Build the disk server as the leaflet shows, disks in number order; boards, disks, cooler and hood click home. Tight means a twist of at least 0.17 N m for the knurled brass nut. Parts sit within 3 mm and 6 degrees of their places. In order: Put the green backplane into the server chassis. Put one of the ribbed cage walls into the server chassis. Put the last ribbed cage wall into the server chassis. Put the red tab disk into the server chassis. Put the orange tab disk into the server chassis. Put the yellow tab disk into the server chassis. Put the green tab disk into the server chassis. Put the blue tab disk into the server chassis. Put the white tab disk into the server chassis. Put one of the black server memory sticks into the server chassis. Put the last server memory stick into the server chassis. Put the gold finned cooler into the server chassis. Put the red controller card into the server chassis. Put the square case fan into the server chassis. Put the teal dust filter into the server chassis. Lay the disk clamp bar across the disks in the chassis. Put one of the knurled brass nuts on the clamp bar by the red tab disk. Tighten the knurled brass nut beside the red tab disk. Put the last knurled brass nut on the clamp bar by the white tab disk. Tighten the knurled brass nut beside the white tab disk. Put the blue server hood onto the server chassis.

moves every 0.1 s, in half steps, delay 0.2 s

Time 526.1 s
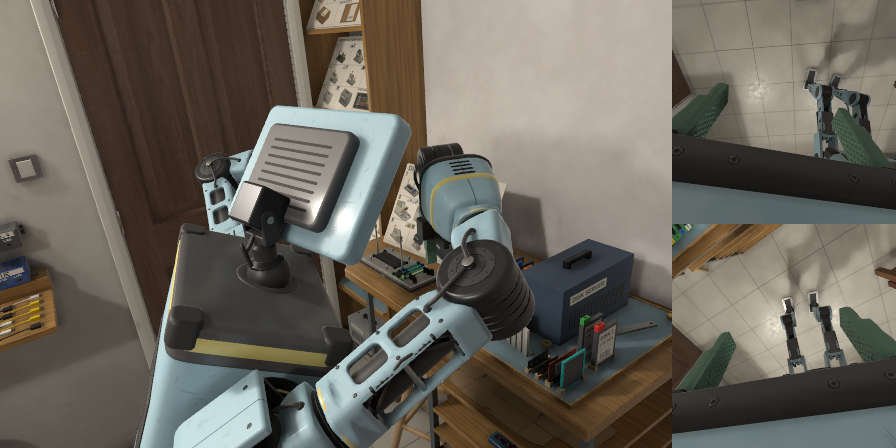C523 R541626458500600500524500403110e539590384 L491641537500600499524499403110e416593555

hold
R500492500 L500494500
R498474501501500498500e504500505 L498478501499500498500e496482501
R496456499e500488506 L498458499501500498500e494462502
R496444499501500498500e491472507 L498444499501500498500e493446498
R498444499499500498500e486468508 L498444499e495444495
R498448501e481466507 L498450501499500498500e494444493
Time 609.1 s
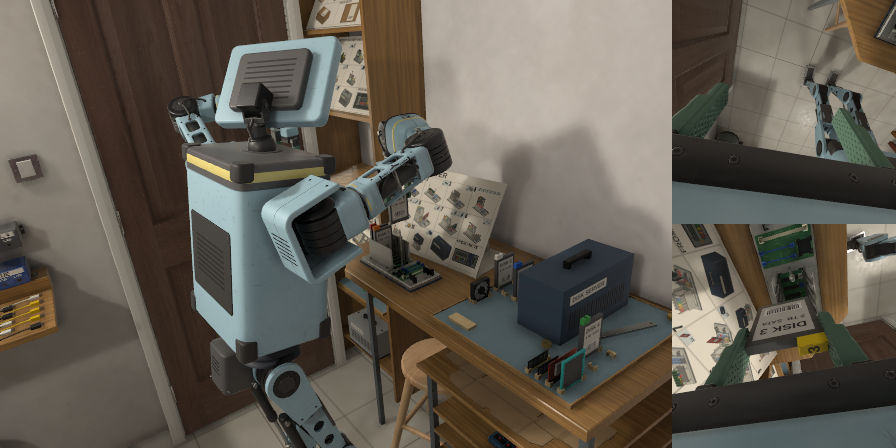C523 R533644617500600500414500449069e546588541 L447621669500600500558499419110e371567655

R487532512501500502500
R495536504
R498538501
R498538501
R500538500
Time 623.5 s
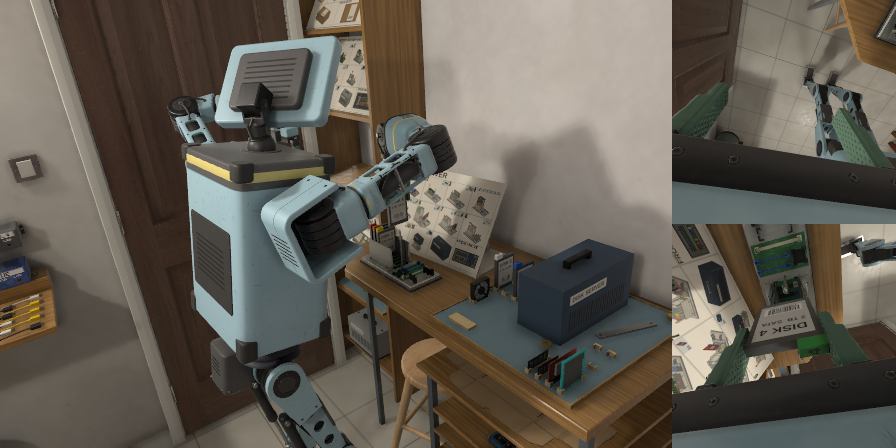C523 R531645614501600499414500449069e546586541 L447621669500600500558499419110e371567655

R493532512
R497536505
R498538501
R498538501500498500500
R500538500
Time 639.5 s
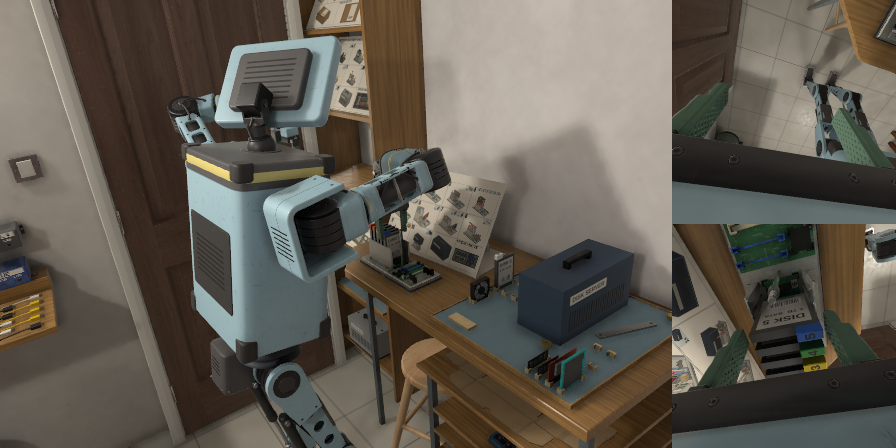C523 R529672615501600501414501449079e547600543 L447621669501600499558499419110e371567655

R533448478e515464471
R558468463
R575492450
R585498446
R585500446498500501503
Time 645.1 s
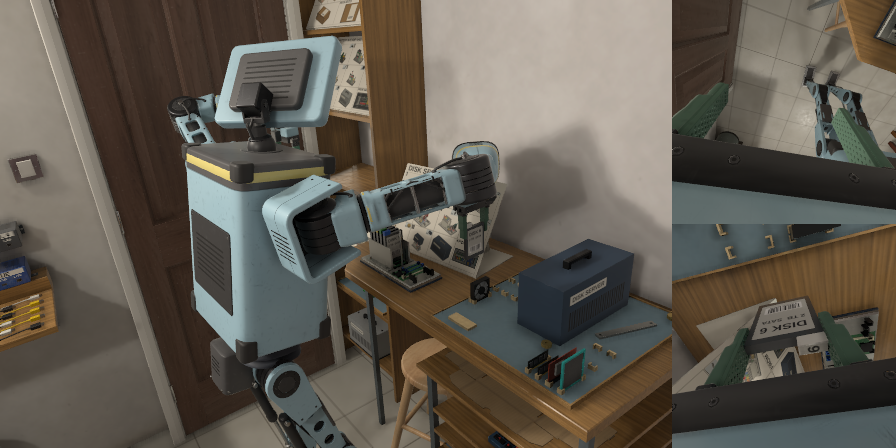C523 R580661581501600500414501449069e564595507 L447621669500600499558499419110e371567655

R419458551
R419458551
R419458551
R416462550e473470553
R415470552
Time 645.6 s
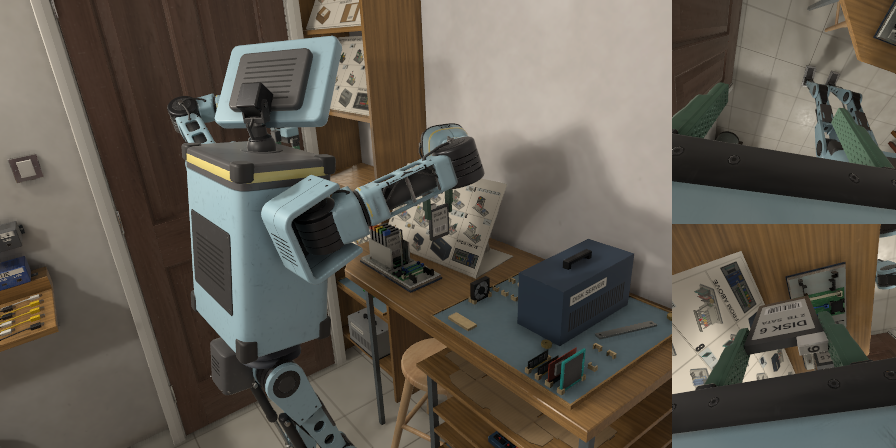C523 R558649595501600500414501449069e559588519 L447621669500600499558499419110e371567655

R413480555
R419486551
R427496545
R450510530
R473526516
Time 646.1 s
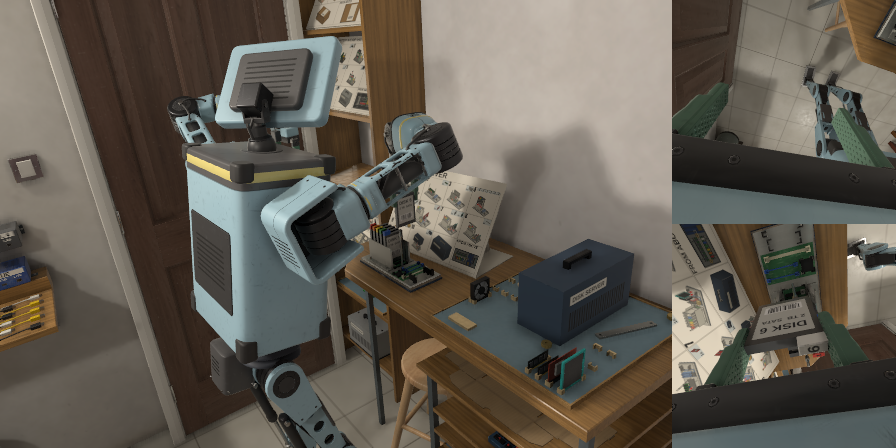C523 R536644609501600500414501449069e550584534 L447621669500600499558499419110e371567655

R489536507
R496538501
R500538500
R500538500
R500538500
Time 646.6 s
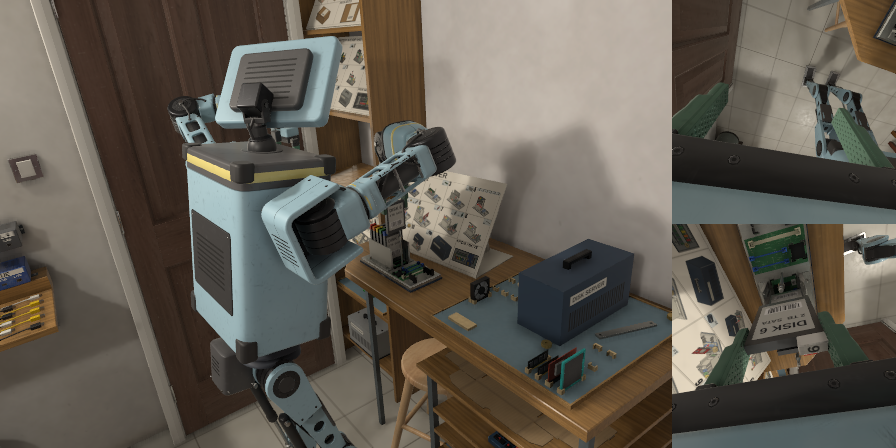C523 R532653612500600501414501449069e549588537 L447621669500600499558499419110e371567655

R500536500
R500522500
hold
hold
R499506498
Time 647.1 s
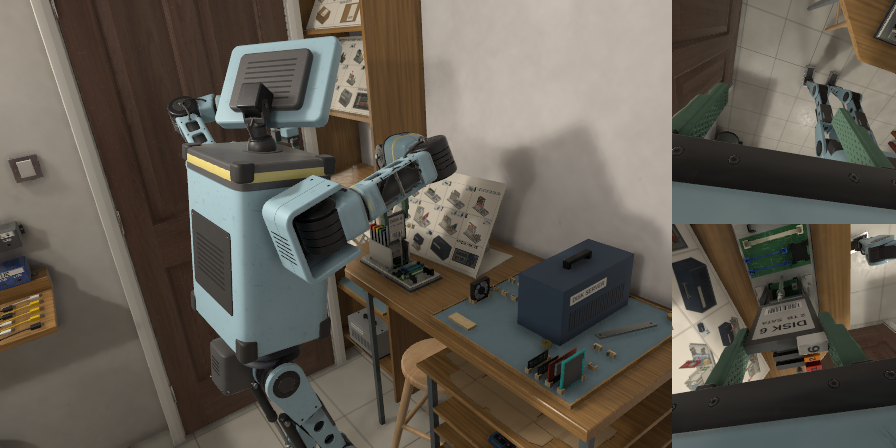C523 R532660612501600500414501449069e550592538 L447621669501600499558499419110e371567655

R499514498500498500500
R500516500
R500514500
R500520500e497506503
R499532498e497510505
R500542500
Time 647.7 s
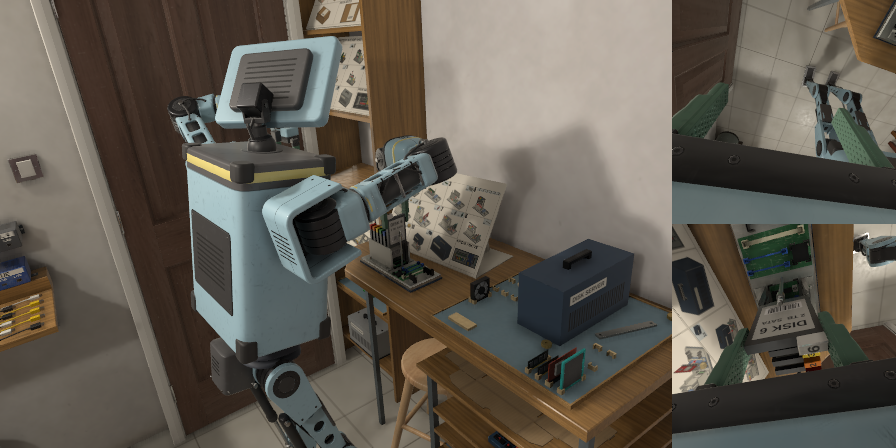C523 R532664611501600500415501448069e550594538 L447621669500600499558499419110e371567655

R499550498
R501542502
R498536501
R498526501
R500518500
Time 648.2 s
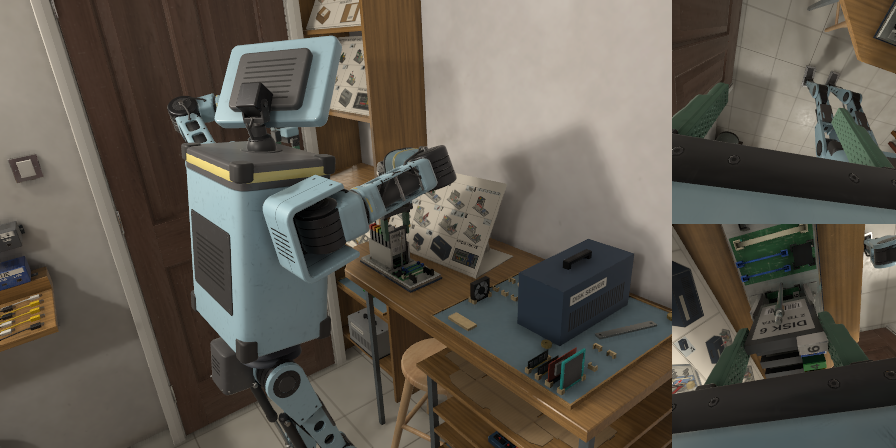C523 R532675611501600500415501448069e549599540 L447621669500600499558499419110e371567655

R500514500
R499516498
R499520498
R500524500
R500524500
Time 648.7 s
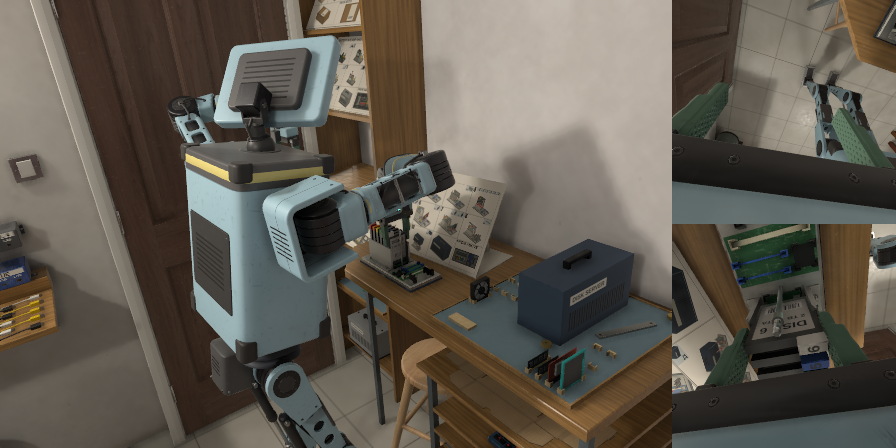C523 R532679611501600501415501448069e549601540 L447621668501600499558499419110e371567655

hold
hold
R500514500
R500504500
R500500500
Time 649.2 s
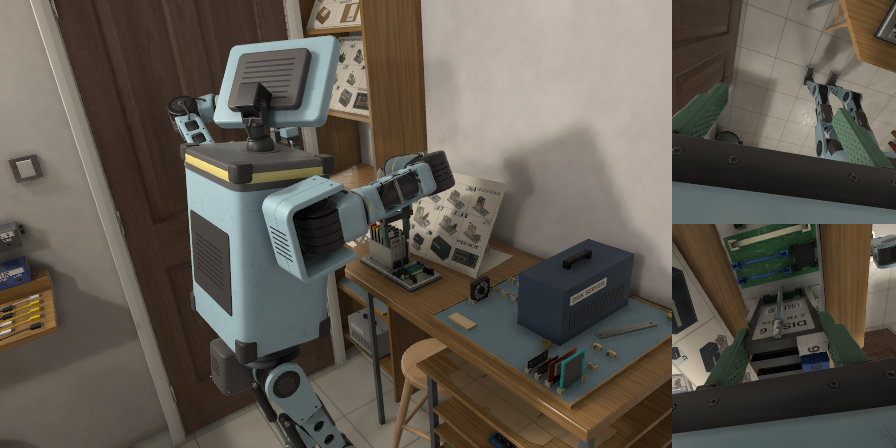C523 R532679611501600501415501448069e549602540 L447621668500600499558499419110e371567655

R500498500
hold
hold
hold
hold
hold
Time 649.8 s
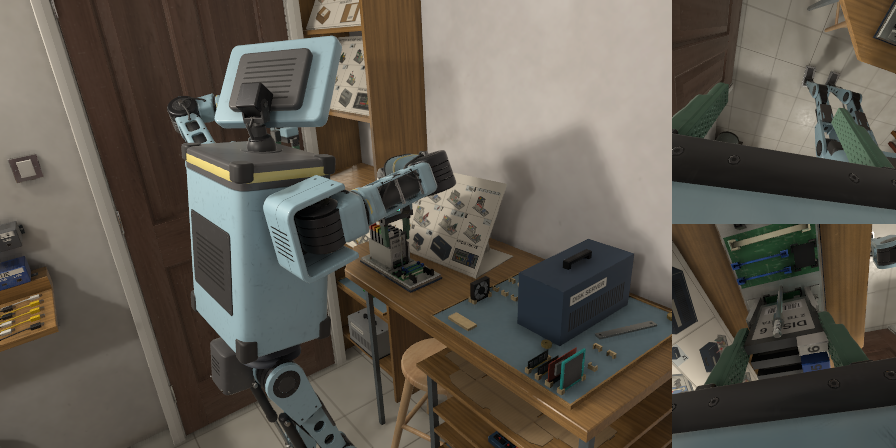C523 R532679611501600500415501448069e549601540 L447621669501600500558499419110e371567655

R500500500498500501510
hold
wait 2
R500498500
R500482500
R500462500
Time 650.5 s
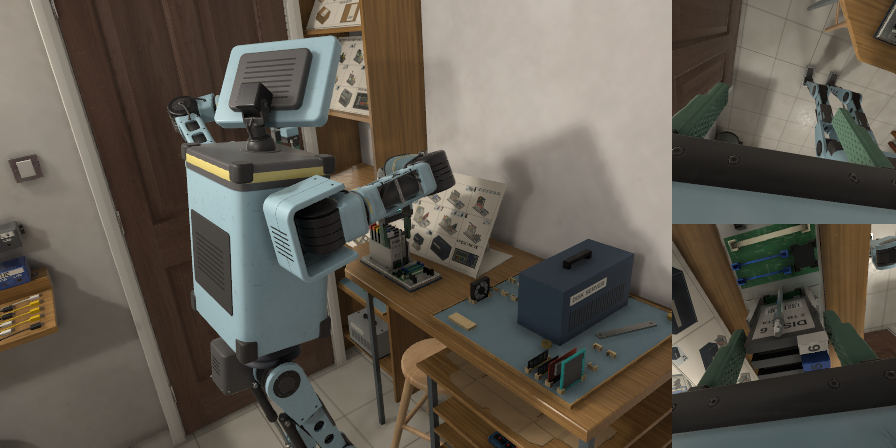C523 R532679611501600500415500448079e549602540 L447621669501600499558499419110e371567655

R500452500
R499452498
R500454500
R500460500
R500476500
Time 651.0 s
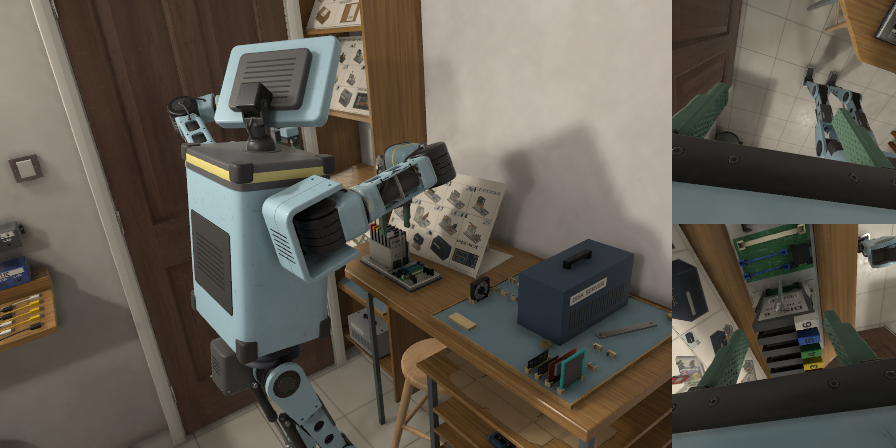C523 R532668611500600500415500448079e549596539 L447621669501600499558499419110e371567655

hold
hold
B500500499
B499499489
B498497472
B497496456
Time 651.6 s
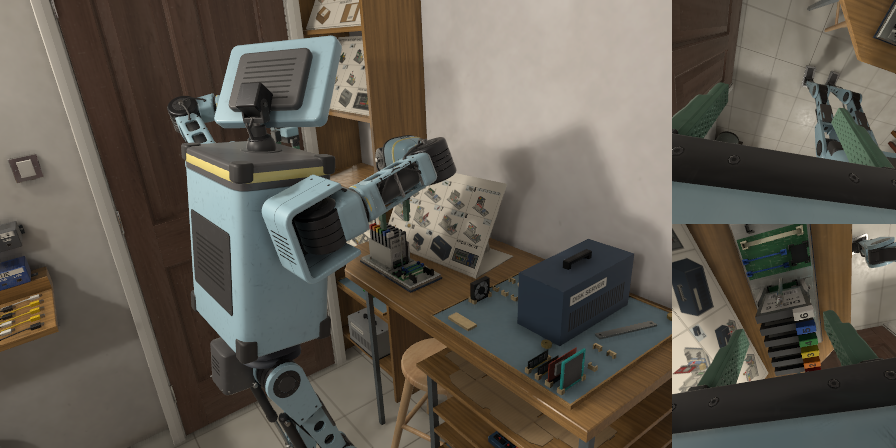C523 R532663611500600500414500448079e549593537 L448621669501600499558499419110e372567656

R503500497 B496495450
B496495454
B498497468
hold
R499500504500500500500
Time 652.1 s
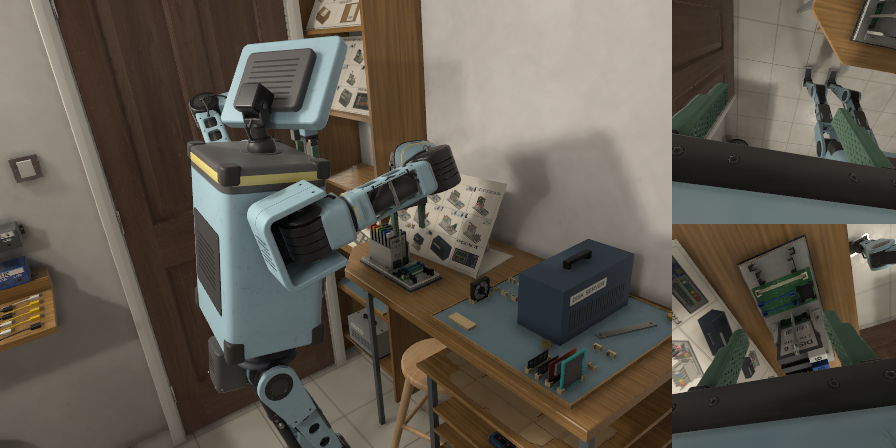C523 R542663593500600500407500462079e548593517 L468621663500600499544499410110e392567662

hold
hold
hold
hold
hold
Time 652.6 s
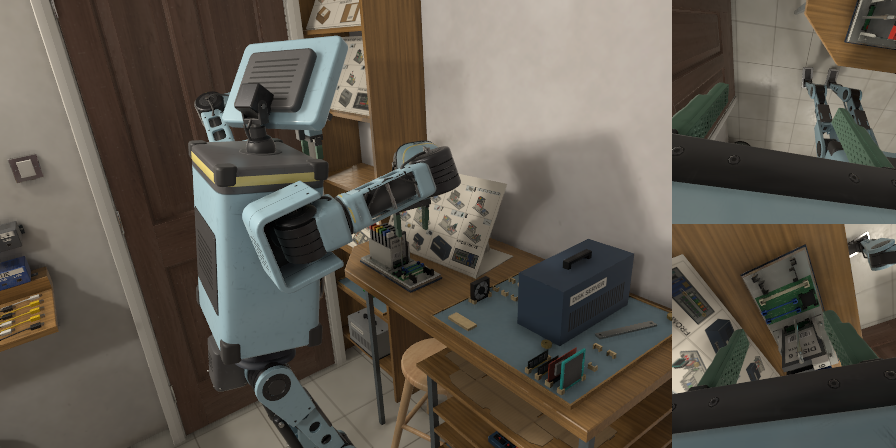C523 R543663592500600500407500463079e547593517 L469621663500600499544499410110e392567663

R503500495
R514504467502498499500
R529508438502498501500
R539510417503498503500
R542512410504496501500
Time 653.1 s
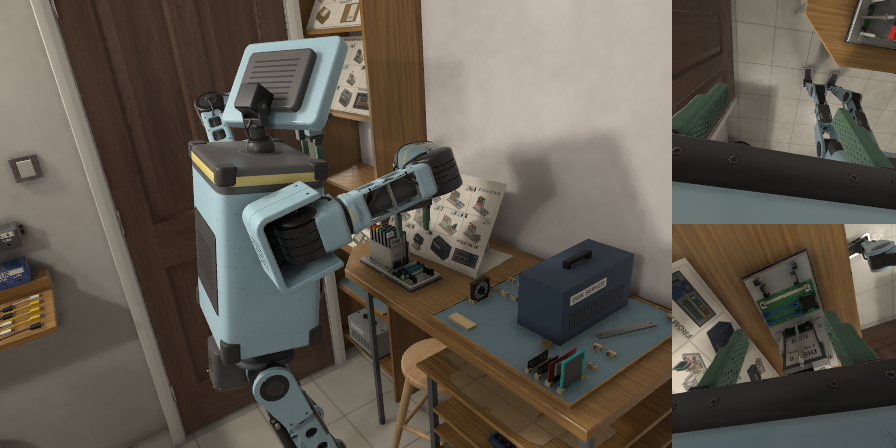C523 R544664590501600500407501463079e549593514 L469621664500600499544499410110e392567663

R542512410504496501500
R542512410503496503500
R542512410503496503500e507502407
R542512410502496501500
R542510410502496501500
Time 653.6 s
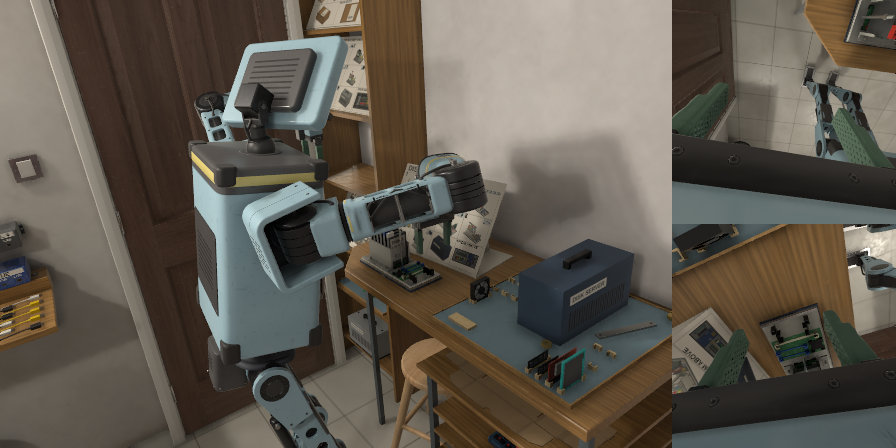C523 R556667563498600505409500459079e556595483 L469621663501600499544499410110e392567663

R541512408502498501500
R542512410502498501500
R542512410503496503500
R542512410503496503500
R542512410502496501500e475508426
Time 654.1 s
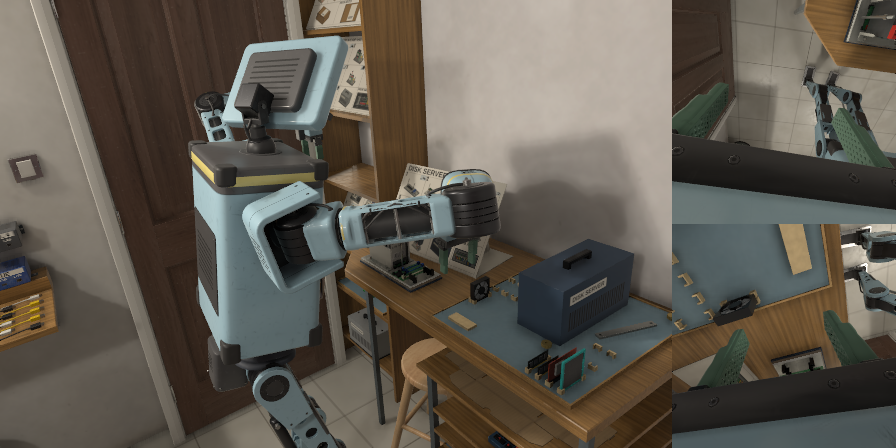C523 R567670541497600507410501457079e554597463 L469621663500600499544499410110e392567663

R542512410502496501500e473506433
R542510410502496501500e470510438
R542510410502498501500e470512442
R542512410502498501500e471512448
R541516408503496503500e473514454
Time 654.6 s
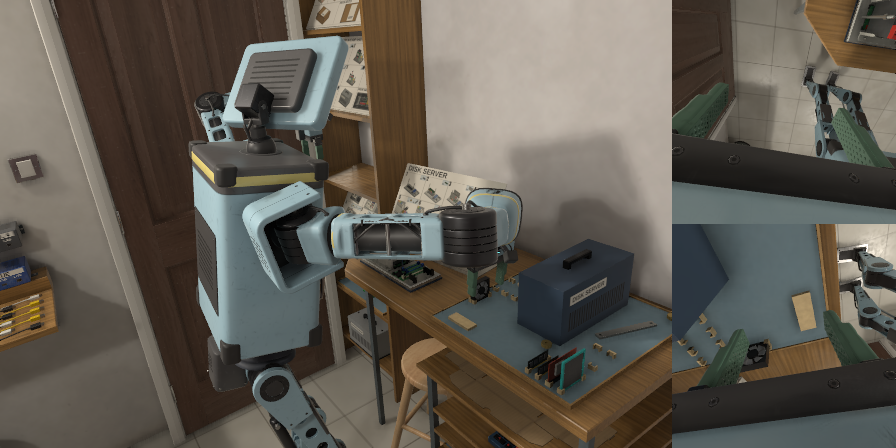C523 R578673516495599511412500453079e548601443 L469621663500600499544499410110e392567663

R542510410502496501500e475510461
R542510410502496501500
R541514414502496501500
R535520430502498501500
R524526450
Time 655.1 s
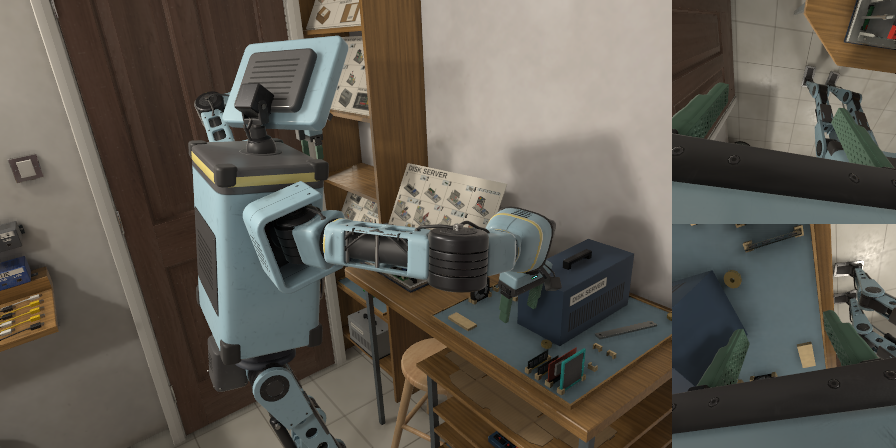C523 R590677488492599514413500450079e539605430 L469621663500600499544499410110e392567663

R513536472
R505540488500500500500
R501526498
hold
hold
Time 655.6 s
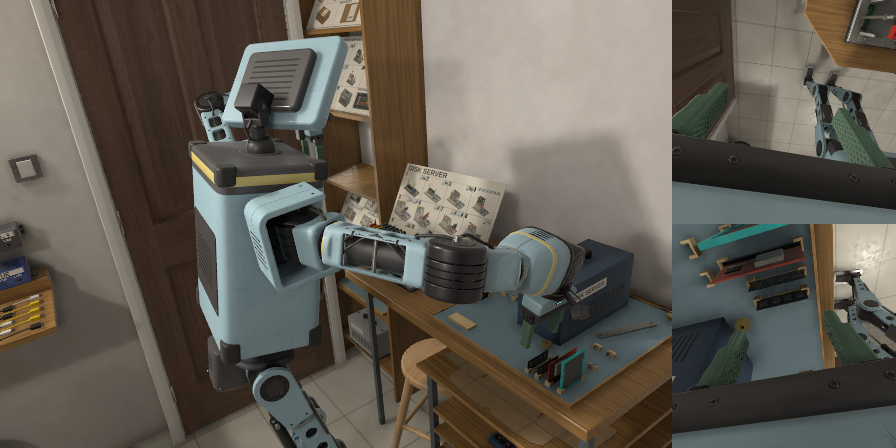C523 R595684479491598515414500449079e539607429 L469621663500600499544499410110e392567663

hold
R502520499
R504540499499498498500
R502548499
R502544499
